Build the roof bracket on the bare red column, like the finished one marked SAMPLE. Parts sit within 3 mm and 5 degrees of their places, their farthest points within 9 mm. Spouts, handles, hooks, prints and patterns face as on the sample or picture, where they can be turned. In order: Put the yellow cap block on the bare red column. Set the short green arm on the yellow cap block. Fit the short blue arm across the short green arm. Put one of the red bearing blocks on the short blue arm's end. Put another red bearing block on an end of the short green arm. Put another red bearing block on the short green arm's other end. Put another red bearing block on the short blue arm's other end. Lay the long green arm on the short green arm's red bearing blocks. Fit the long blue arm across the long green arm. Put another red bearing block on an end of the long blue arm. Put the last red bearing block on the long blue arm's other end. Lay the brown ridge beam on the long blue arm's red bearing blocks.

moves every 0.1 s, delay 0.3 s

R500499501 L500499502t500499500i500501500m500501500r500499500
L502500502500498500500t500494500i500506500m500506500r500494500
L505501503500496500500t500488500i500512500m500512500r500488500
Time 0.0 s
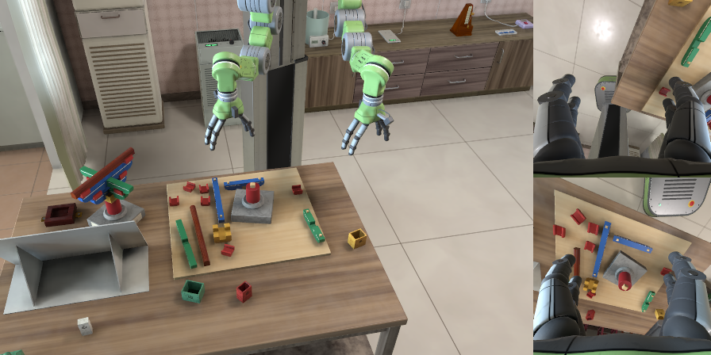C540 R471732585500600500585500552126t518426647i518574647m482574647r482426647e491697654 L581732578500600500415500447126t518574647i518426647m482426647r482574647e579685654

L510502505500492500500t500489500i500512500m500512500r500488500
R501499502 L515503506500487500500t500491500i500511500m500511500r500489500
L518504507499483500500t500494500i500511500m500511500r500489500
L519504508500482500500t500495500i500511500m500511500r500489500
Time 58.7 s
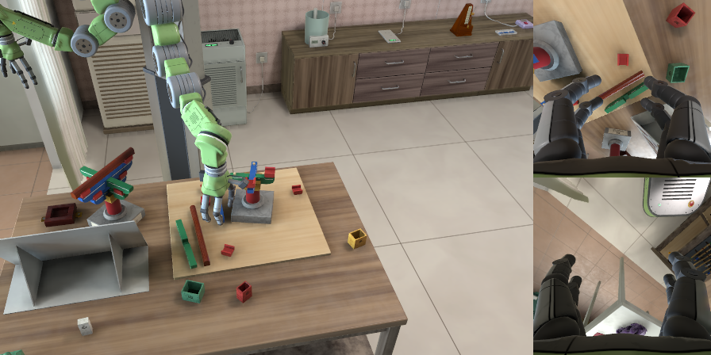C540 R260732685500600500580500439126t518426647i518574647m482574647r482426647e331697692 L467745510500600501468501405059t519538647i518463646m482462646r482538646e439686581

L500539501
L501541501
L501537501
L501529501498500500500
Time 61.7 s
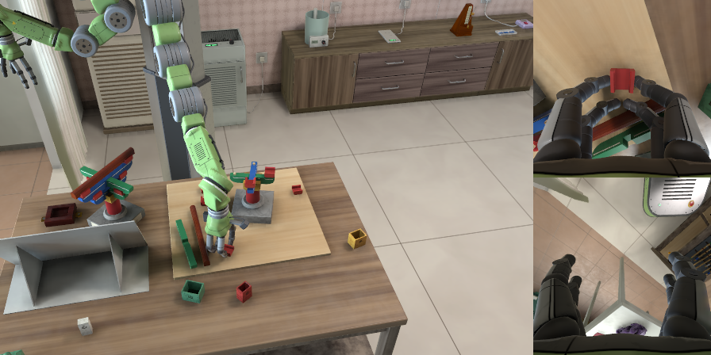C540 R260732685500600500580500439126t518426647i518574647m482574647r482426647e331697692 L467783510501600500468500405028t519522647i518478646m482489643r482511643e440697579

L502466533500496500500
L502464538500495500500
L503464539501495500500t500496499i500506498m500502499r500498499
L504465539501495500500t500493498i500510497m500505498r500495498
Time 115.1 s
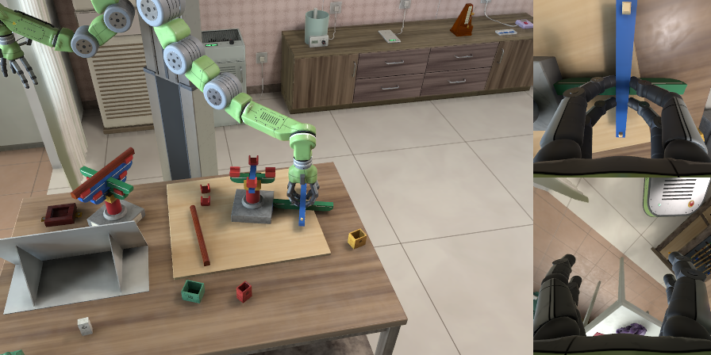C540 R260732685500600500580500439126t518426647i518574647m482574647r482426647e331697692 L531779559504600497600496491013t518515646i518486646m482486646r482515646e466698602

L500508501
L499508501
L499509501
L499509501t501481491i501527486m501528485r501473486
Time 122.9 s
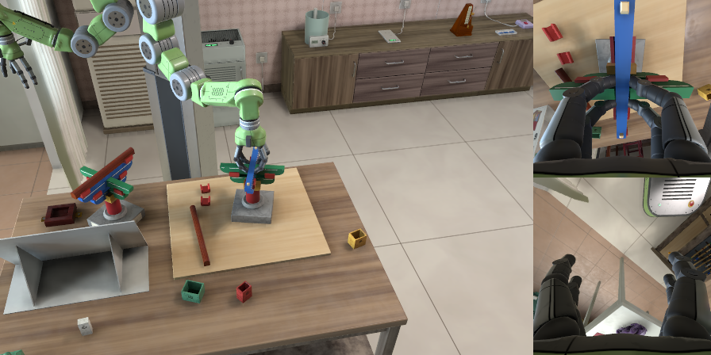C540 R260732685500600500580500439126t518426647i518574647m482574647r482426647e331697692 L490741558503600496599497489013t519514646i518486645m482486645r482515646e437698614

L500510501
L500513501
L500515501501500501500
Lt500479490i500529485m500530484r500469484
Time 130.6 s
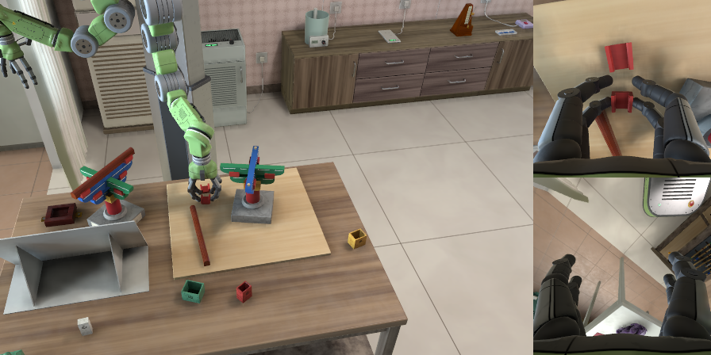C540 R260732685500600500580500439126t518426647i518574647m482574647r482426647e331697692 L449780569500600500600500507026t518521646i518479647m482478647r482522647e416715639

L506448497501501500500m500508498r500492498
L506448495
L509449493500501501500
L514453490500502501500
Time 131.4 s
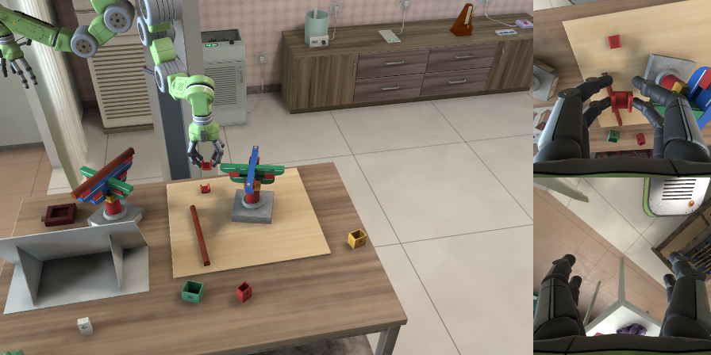C540 R260732685500600500580500439126t518426647i518574647m482574647r482426647e331697692 L453741566500600499600500505026t518521646i518479647m482478647r482522647e420700630

L543496468499505500500
L542497469499505499500
L537498473499504498500r500491498
L530500477499503499500m500510498
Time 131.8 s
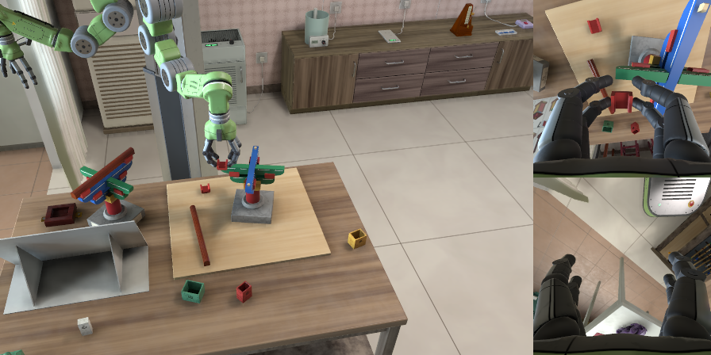C540 R260732685500600500580500439126t518426647i518574647m482574647r482426647e331697692 L469732553500600501600500498026t518521646i518479647m482478647r482522647e430691615

L520502485499502499500
L511503493m500510497r500490497
L504503498
L501501500m500510497
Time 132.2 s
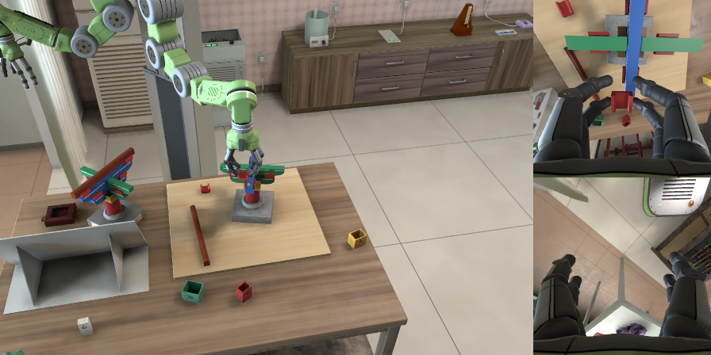C540 R260732685500600500580500439126t518426647i518574647m482574647r482426647e331697692 L485731541500600501600500491026t518521646i518479647m482478647r482522647e442688601

Lm500510497
Lr500489497
L500500501
hold
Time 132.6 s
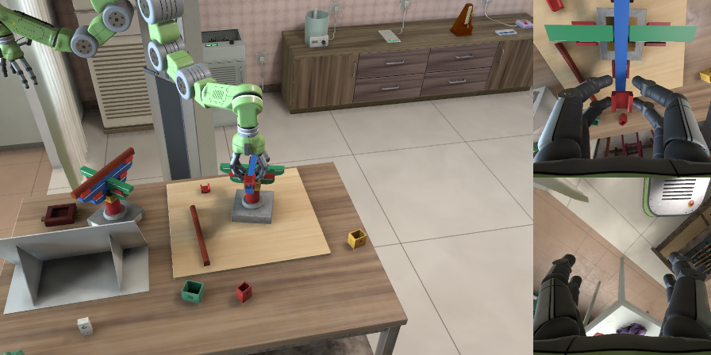C540 R260732685500600500580500439126t518426647i518574647m482574647r482426647e331697692 L488732538501600501600499491026t518521646i518479647m482479647r482522647e444688598

Lm500510496
Lr500488496
Lm500511496
L499498502
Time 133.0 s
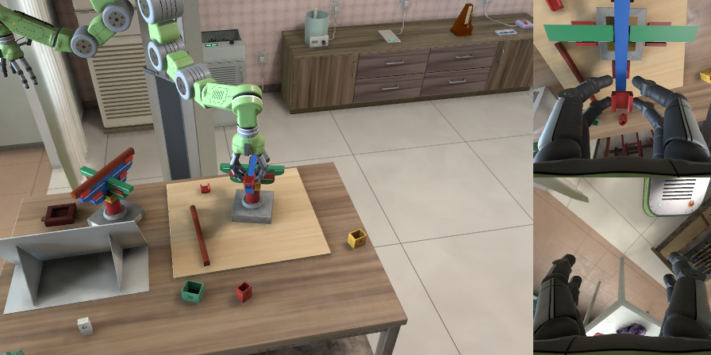C540 R260732685500600500580500439126t518426647i518574647m482574647r482426647e331697692 L488733538501600500600499491026t518521646i518479647m482479647r482522647e444688599

hold
Lr500488496
hold
hold
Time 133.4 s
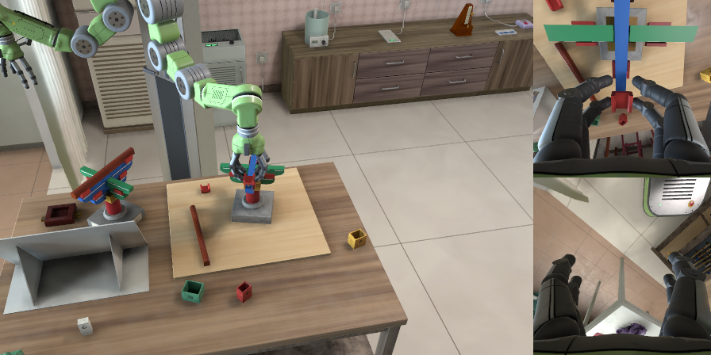C540 R260732685500600500580500439126t518426647i518574647m482574647r482426647e331697692 L488733538501600500600499491026t518521646i518479647m482478647r482522647e444688599

L500502501
L499505501
L499505501r500487496
L500505501m500512496
L500503502
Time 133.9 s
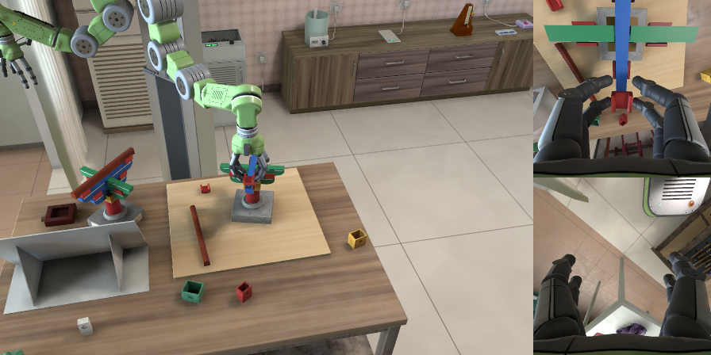C540 R260732685500600500580500439126t518426647i518574647m482574647r482426647e331697692 L488733538501600500600499491026t518521646i518479647m482478647r482522647e444689599

hold
hold
L500500501
hold
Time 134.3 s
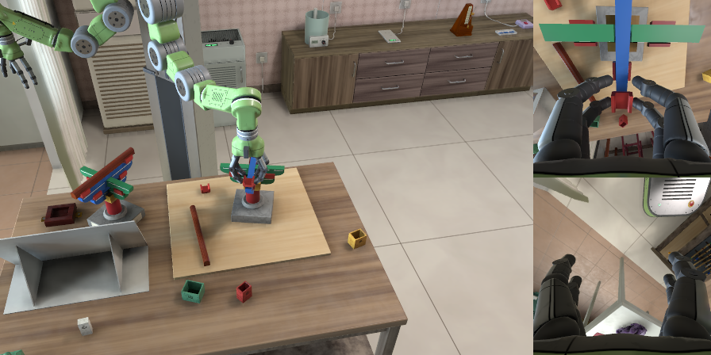C540 R260732685500600500580500439126t518426647i518574647m482574647r482426647e331697692 L488735538501600500600499491026t518521646i518479647m482478646r482522647e443690599

Lm500513497
Lt500503500i500497500m500509497r500490496
Lt500509500i500491500m500503498r500497497
L500499501t500514500i500486500m500495498r500504498
Lt500514500i500486500m500490499r500510499
L500497501m500488500r500512500
L500492502t500504500m500488501r500512501
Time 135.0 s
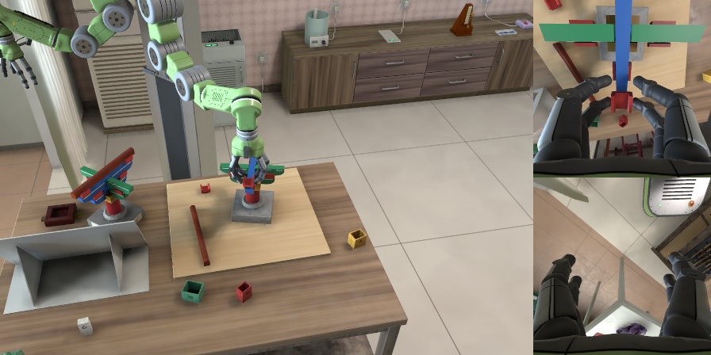C540 R260732685500600500580500439126t518426647i518574647m482574647r482426647e331697692 L488735538501600500600499491032t518524646i518476647m482478646r482522646e443690599

L498487503m500492501r500508501
L492481509500498500500r500505501
L483478517500496500500
L473487527500494500500
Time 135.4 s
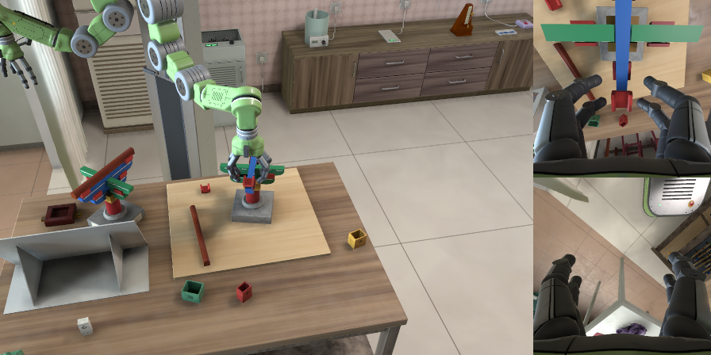C540 R260732685500600500580500439126t518426647i518574647m482574647r482426647e331697692 L488734538501600500600499490059t518538646i518463647m482467646r482533645e443689599

L466500534500493501500
L463506536500492501500
L463509536501491501500
L463513535501491501500
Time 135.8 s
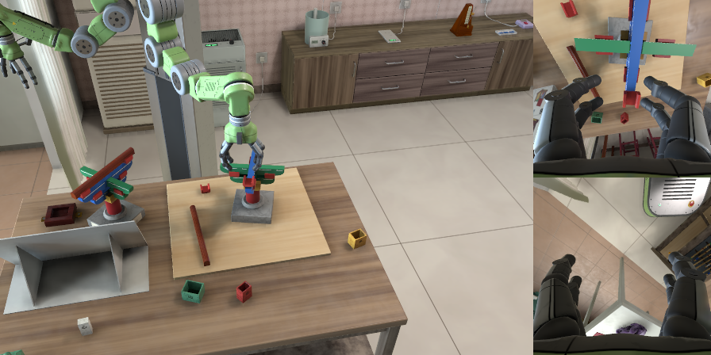C540 R260732685500600500580500439126t518426647i518574647m482574647r482426647e331697692 L481727545502600500600498496059t518538646i518463647m482463646r482538646e438688606

L465517533501492501500
L470526529501493501500
L476536524501494501500e482520530
L483544518501496501500
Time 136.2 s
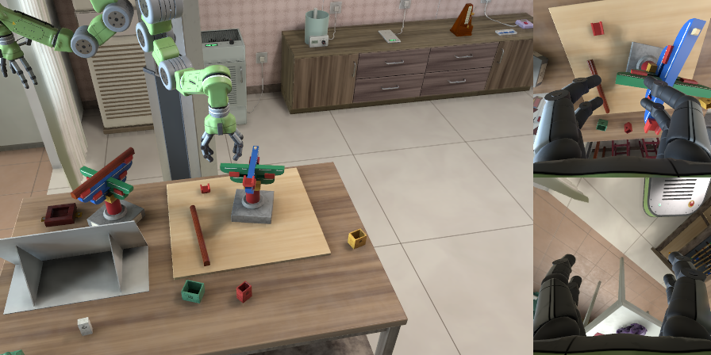C540 R260732685500600500580500439126t518426647i518574647m482574647r482426647e331697692 L465731560501600499600499509059t518538646i518463647m482463646r482538646e426693622

L487548513500497501500
L489548510500497501500
L490548510
L492543509500498500500
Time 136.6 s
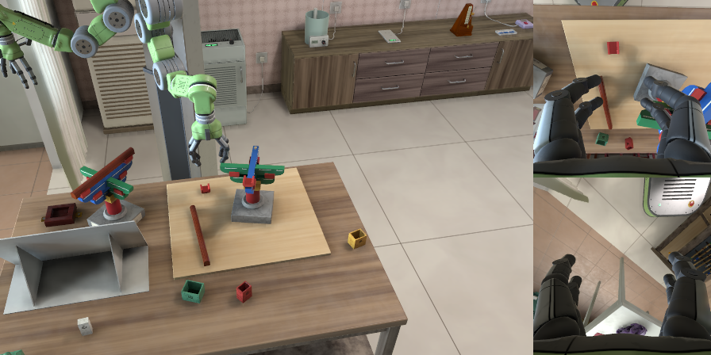C540 R260732685500600500580500439126t518426647i518574647m482574647r482426647e331697692 L454745571501600500598499518059t518538646i518463647m482463646r482538646e417702636

L493535508
L494524506499499500500
L497513503
L500506501
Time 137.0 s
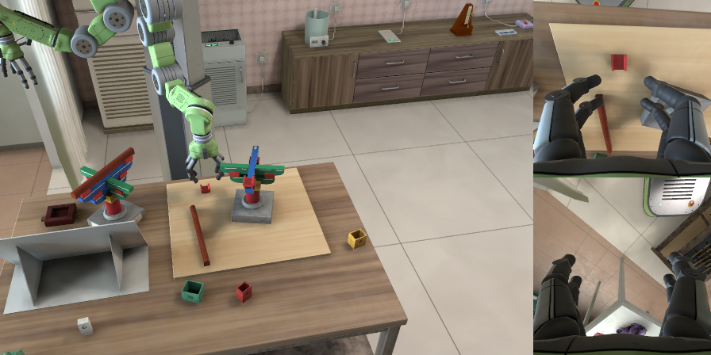C540 R260732685500600500580500439126t518426647i518574647m482574647r482426647e331697692 L450766575500600501598500521059t518538646i518463647m482463646r482538646e414711642

L500503501
hold
hold
hold
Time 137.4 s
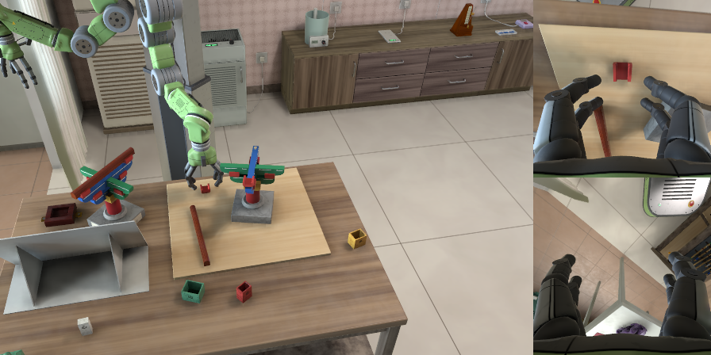C540 R260732685500600500580500439126t518426647i518574647m482574647r482426647e331697692 L448773577500600500598500522059t518538646i518463647m482463646r482538646e413712645

hold
L501500500
hold
L501501500
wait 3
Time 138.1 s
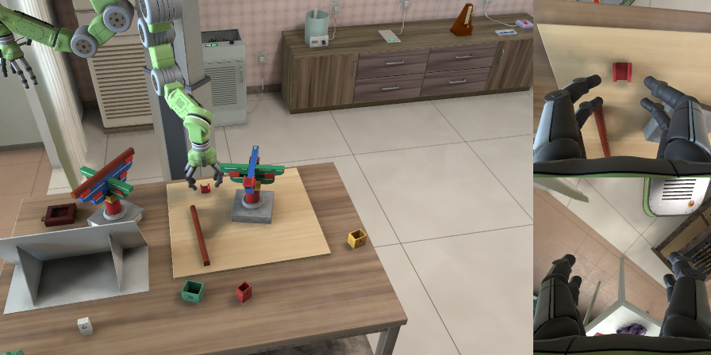C540 R260732685500600500580500439126t518426647i518574647m482574647r482426647e331697692 L448774577500600500598500522059t518538646i518463647m482463646r482538646e413713645

L501507500t500494500i500506500m500505500r500495500
L501514500t500489500i500511500m500511500r500489500
L500518500t500488500i500512500m500512500r500488500
L500518500t500488500i500512500m500512500r500488500
L500513500t500497499i500505499m500504499r500496499
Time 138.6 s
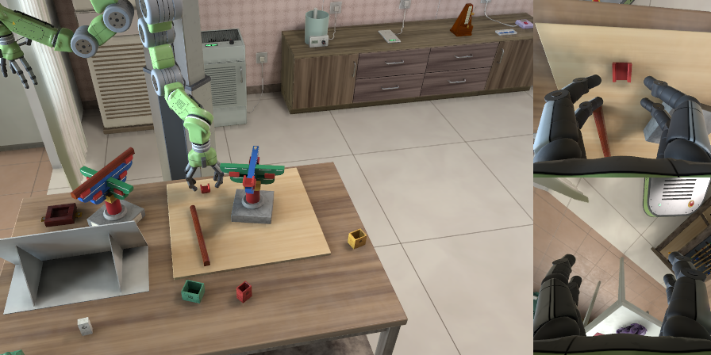C540 R260732685500600500580500439126t518426647i518574647m482574647r482426647e331697692 L448775577500600500598500522058t518537647i518463647m482463646r482537646e413713645

L500508501t500489497i500517495m500516496r500484496
L501504501500500500500t500498500i500503500m500503500r500497500
L501501501t500494499i500508498m500507499r500494499
Lt500488496i500518494m500512496r500489496
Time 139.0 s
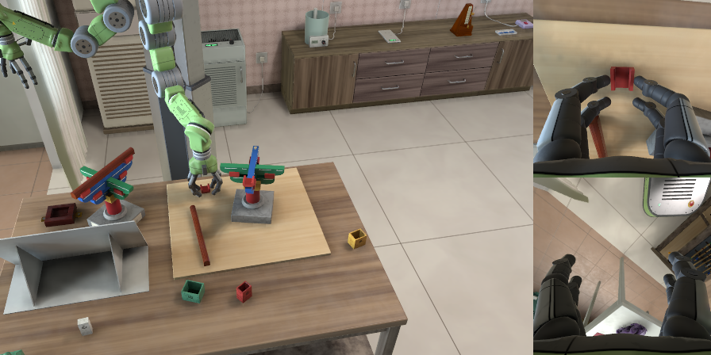C540 R260732685500600500580500439126t518426647i518574647m482574647r482426647e331697692 L448782576500600500598500522031t518523646i518476647m482476646r482524646e413714645

Lt500484494i500524490m500518492r500482492
Lt500487495i500520493m500511495r500488495
Lt500488497i500518495m500503500r500497500
Lt500490497i500515496m500497502r500503502
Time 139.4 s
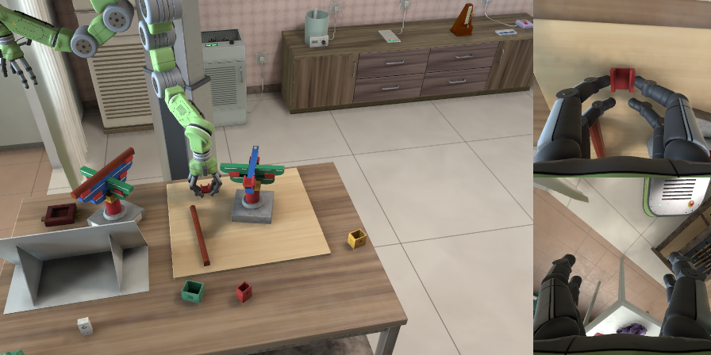C540 R260732685500600500580500439126t518426647i518574647m482574647r482426647e331697692 L448783577500600500598500522027t518522646i518478646m482485644r482516644e413715645

Lt500492498i500512497m500495503r500505503
L500499500t500495499i500508498m500492503r500508503
L501493500t500496499i500506499m500492503r500508503
L504485500t500496499i500505499m500493502r500507502
L511474500500502500500t500497499i500504499m500494501r500505501
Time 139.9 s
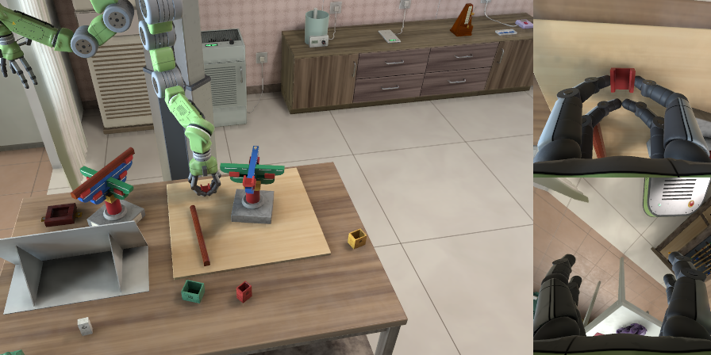C540 R260732685500600500580500439126t518426647i518574647m482574647r482426647e331697692 L448783577500600500598500522027t518521646i518479646m482492642r482509642e413715645

L518464500500504500500i500504499m500496501r500504501
L525459500500505500500i500505499r500502501
L530458500501506500500t500495499i500508498m500502500r500498500
L532458500501507500500t500493498i500509497m500505498r500496498
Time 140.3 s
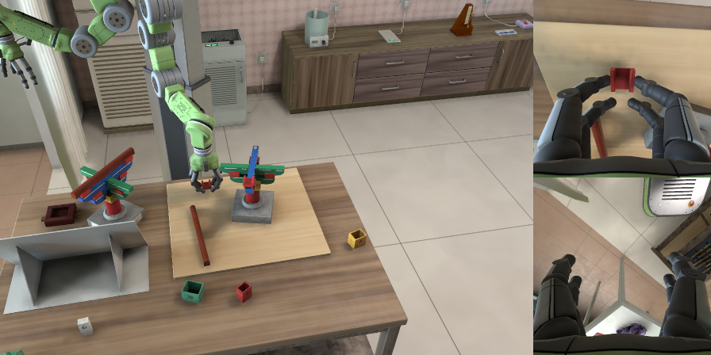C540 R260732685500600500580500439126t518426647i518574647m482574647r482426647e331697692 L449778577500600500598500522028t518522647i518478647m482484645r482517645e413713644

L533458500501507500500
L533458500500507500500t500494498m500502499r500498499
L533459499500507500500t500495499i500507498m500499501r500501501
L534460500501507500500
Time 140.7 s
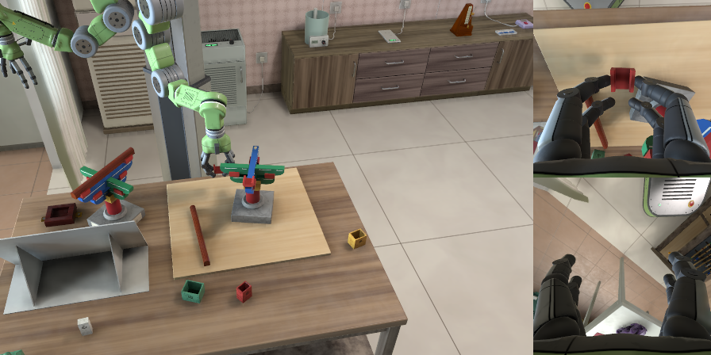C540 R260732685500600500580500439126t518426647i518574647m482574647r482426647e331697692 L462758576500600500599500512028t518522647i518478647m482483645r482517645e416709637

L535462500501507500500
L535470500500507499500i500506498m500499500r500501500
L533481501500507499500t500496499i500505499m500498500r500502500
L524492500500505500500t500497499i500504499m500497501r500503501e514489492
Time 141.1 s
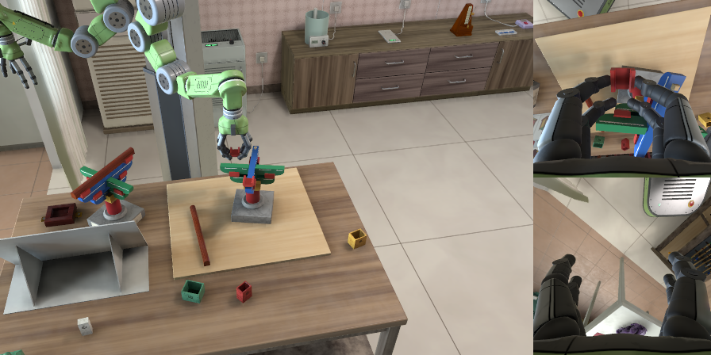C540 R260732685500600500580500439126t518426647i518574647m482574647r482426647e331697692 L477740576500600500600500502028t518522647i518478647m482484645r482517645e424699628

L513500500500503499500i500503499m500497501e507496496
L505503500i500504499e502502499
L501503501i500505499m500500499r500499500e500503500
Lt500496499i500506499
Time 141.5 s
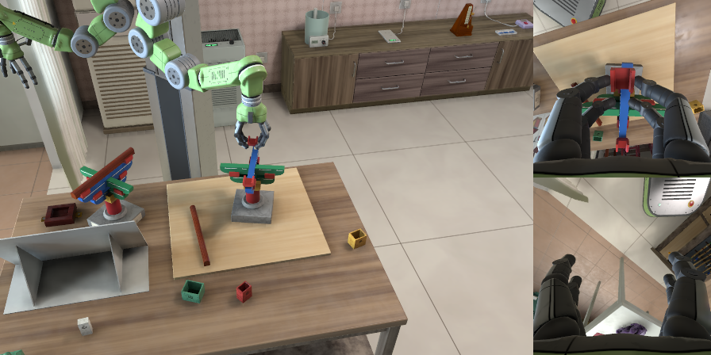C540 R260732685500600500580500439126t518426647i518574647m482574647r482426647e331697692 L490731576499600500600501492029t518522647i518478647m482482645r482518645e433691622

Lm500502499
Li500507498r500498499
Lr500499499
hold
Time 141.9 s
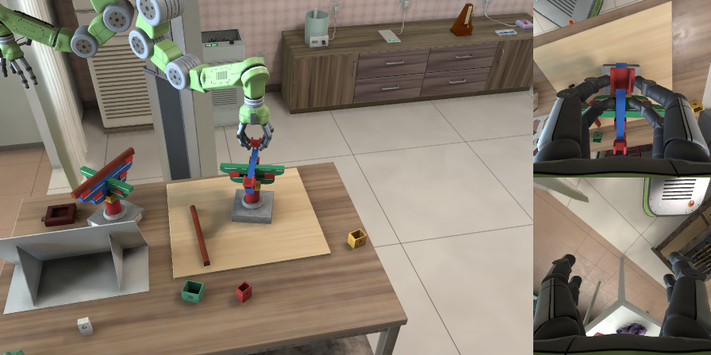C540 R260732685500600500580500439126t518426647i518574647m482574647r482426647e331697692 L492732576500600500600500491029t518522647i518478647m482481645r482519646e434692621

L499502500i500505498
L499505501i500505499m500500501
L499506501
L500505500i500506498
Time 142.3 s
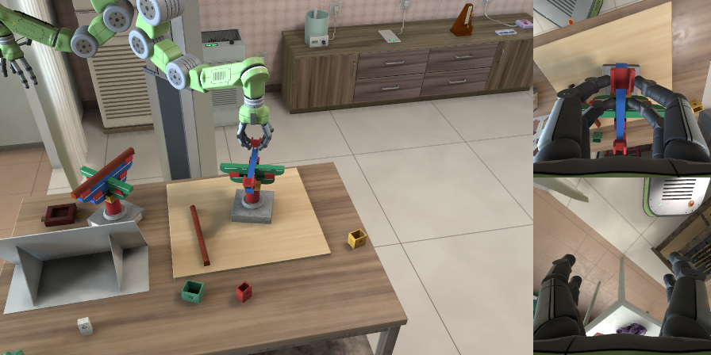C540 R260732685500600500580500439126t518426647i518574647m482574647r482426647e331697692 L492732576501600500600499491028t518522647i518478647m482483645r482517645e433692621

L500503500
Li500505499r500501501
Lm500499500
hold
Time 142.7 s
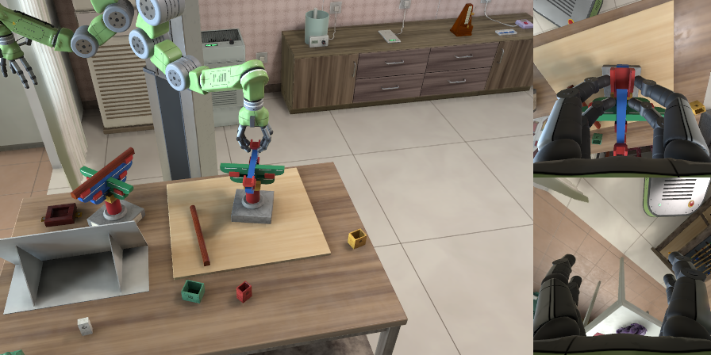C540 R260732685500600500580500439126t518426647i518574647m482574647r482426647e331697692 L491735576501600500600499491029t518522647i518478647m482482646r482517645e433693622

Lt500497499r500501500
Li500504499m500499500
Lt500498499i500503499
Lt500499500i500501500
L501499500t500501500i500499500
Lt500501500i500499500m500499500r500501500
L500498501t500502500i500498500m500498500r500502500
L500493501t500503500i500497500m500497500r500503500
L498487498t500506500i500494500m500493500r500507500
L490483489500498501500t500507500i500493500m500490501r500510501
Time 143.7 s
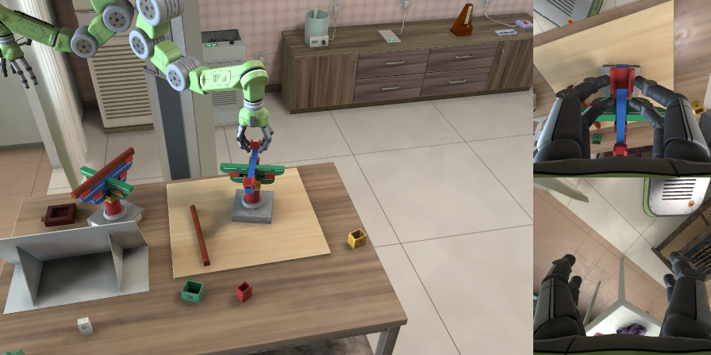C540 R260732685500600500580500439126t518426647i518574647m482574647r482426647e331697692 L491735576501600500600499491031t518523647i518476647m482481646r482519646e433693622

L481483479500495501500m500491501
L474493471500493500500
L469505465500492500500m500497500r500503500
L467511463500492500500
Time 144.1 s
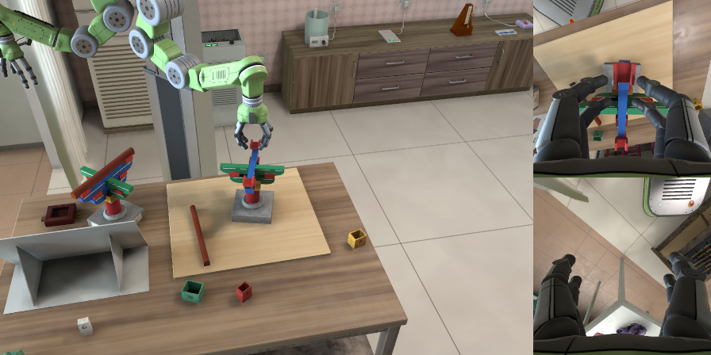C540 R260732685500600500580500439126t518426647i518574647m482574647r482426647e331697692 L489730574500600500600500492042t518529647i518471647m482475646r482525646e433690621

L467513463500492501500e496508488
L468517464499493501500e496505488
L470521466499493500500e496509487
L473529470499493500500
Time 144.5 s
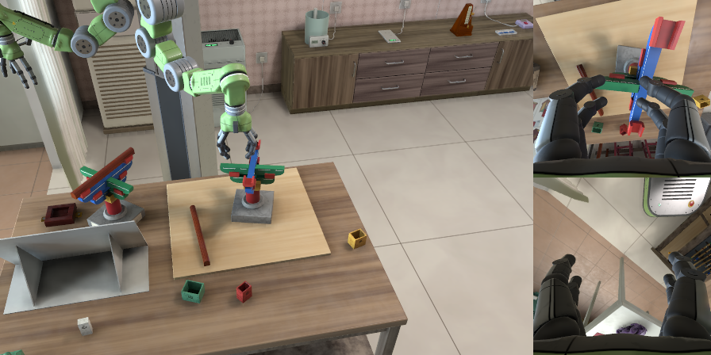C540 R260732685500600500580500439126t518426647i518574647m482574647r482426647e331697692 L477730559501600501600499504047t518531647i518468647m482469647r482531647e432693616

L477535474499494501500
L480539476499495501500
L481542478499495500500
L481543479498495500500
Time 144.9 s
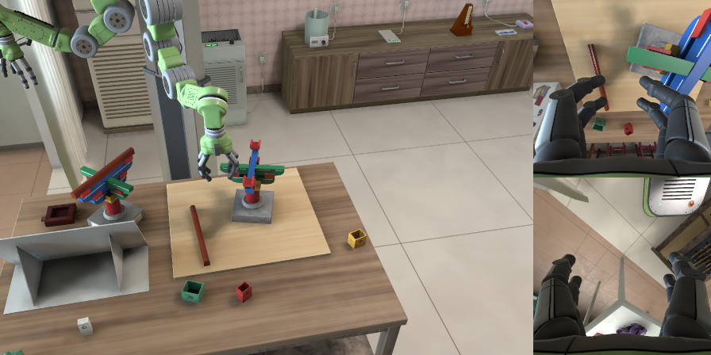C540 R260732685500600500580500439126t518426647i518574647m482574647r482426647e331697692 L463740544500600501599499515047t518531647i518468647m482469647r482531646e430697610

L483541480498496500500
L484537482499496500500
L486532485499496500500
L491522490
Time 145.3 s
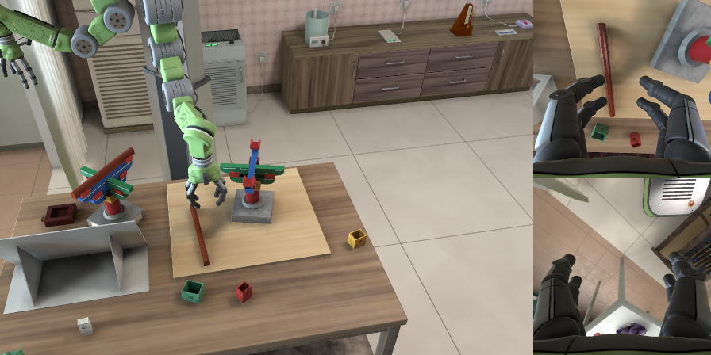C540 R260732685500600500580500439126t518426647i518574647m482574647r482426647e331697692 L454758534500600501597500522047t518532647i518468647m482469647r482531646e429706605

L496513495498499501500
L498506499
L500502501
L500500501
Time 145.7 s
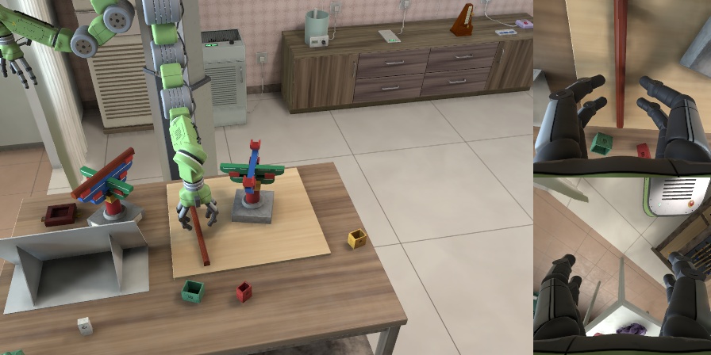C540 R260732685500600500580500439126t518426647i518574647m482574647r482426647e331697692 L448772527500600502596499527047t518532647i518468647m482469647r482531646e428709600

hold
hold
L501508500t500494500i500506500m500506500r500495500
L501516501t500488500i500512500m500511500r500489500
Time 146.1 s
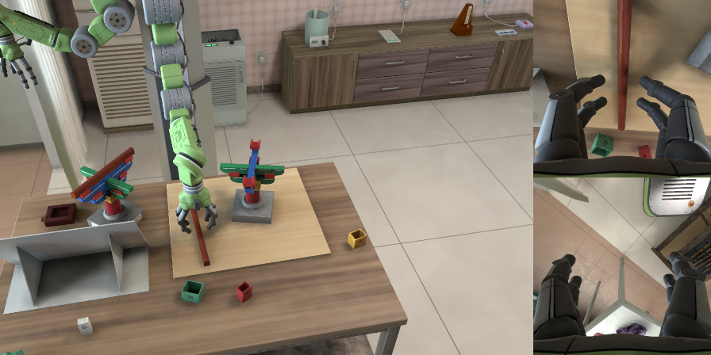C540 R260732685500600500580500439126t518426647i518574647m482574647r482426647e331697692 L447774526499600500596500528047t518532647i518468647m482469647r482531646e428710600

L501519501t500487500i500513500m500512500r500488500
L500519501t500487500i500513500m500512500r500488500
L500514502500499499500t500494500i500506500m500507500r500489500
L500508501t500495500i500506500m500506500r500495500
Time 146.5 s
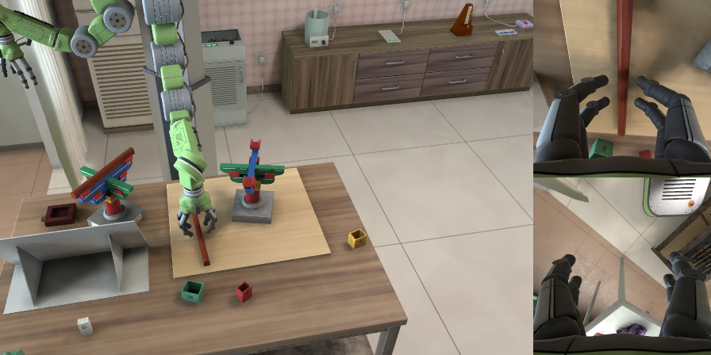C540 R260732685500600500580500439126t518426647i518574647m482574647r482426647e331697692 L447779526499600500596500527032t518523647i518475647m482475647r482525647e428710600

Lt500498499i500502499m500501499
Lt500492497i500512496m500510496r500492497
Lt500486494i500520491m500519492r500482492
L501500501t500484492i500523489m500522490r500479490
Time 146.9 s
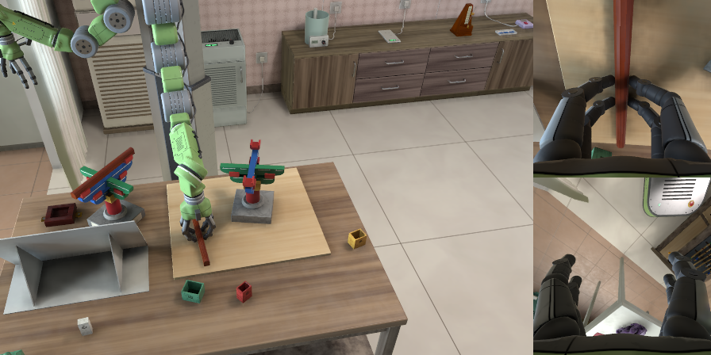C540 R260732685500600500580500439126t518426647i518574647m482574647r482426647e331697692 L447784526500600501596500528016t518515647i518483647m482483647r482516647e428711600

Lt500485493i500522490m500520491r500480491
Li500521491r500481492
Lt500484493i500522490m500521491r500480491
Li500523489m500522490r500479490
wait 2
L501493501
L502485502500501500500
L505473505499502500500
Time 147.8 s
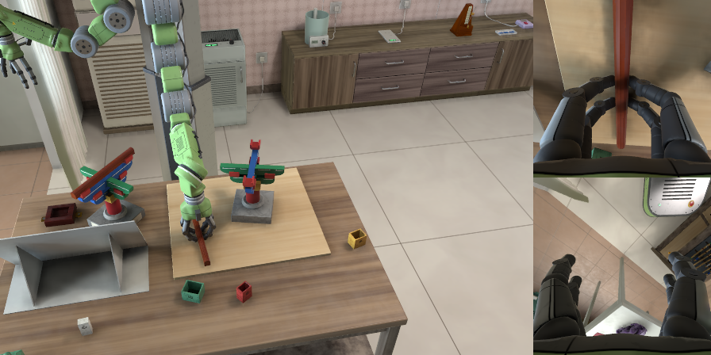C540 R260732685500600500580500439126t518426647i518574647m482574647r482426647e331697692 L447785526500600501596500528013t518514646i518485646m482485646r482514646e428711600

L508464508500502500500
L512458510500503500500
L515453511500504500500
L515453512501504500500
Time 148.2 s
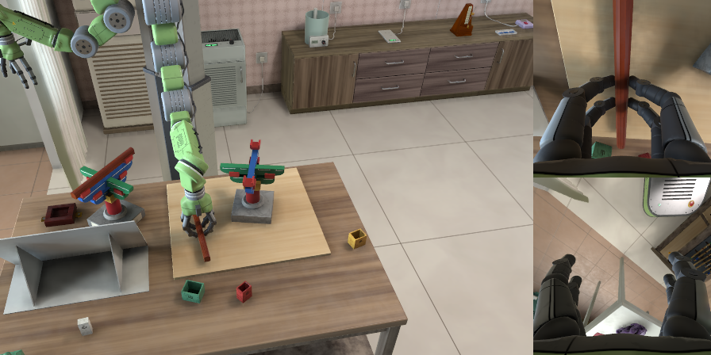C540 R260732685500600500580500439126t518426647i518574647m482574647r482426647e331697692 L449778527500600500596500527013t518514646i518485646m482485646r482514646e428711601

L516452512501504500500
L516452512501504500500
L517453512501504500500
L520456515501505500500
